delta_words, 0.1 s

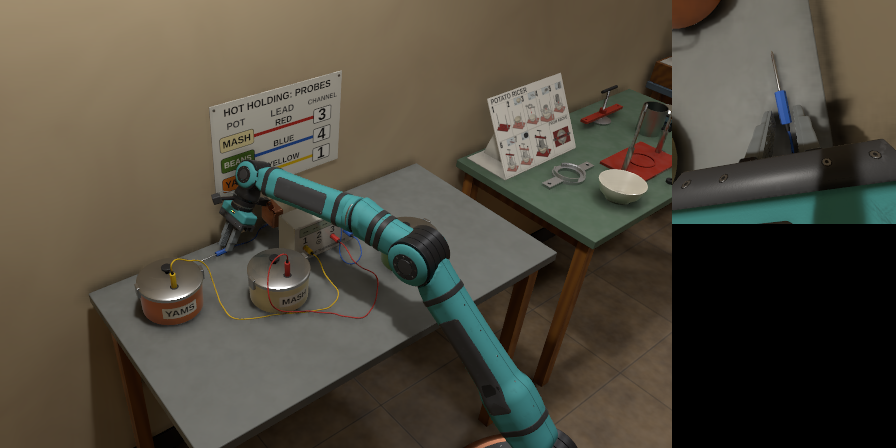R -266 1207 1514, -36 88 -30, -64 0 77, 24. Base. Camera 1234, 2 59 80, 100 -4 0

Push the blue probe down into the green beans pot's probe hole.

R left 5 down 10 near 4 tipaway 0 B500500500
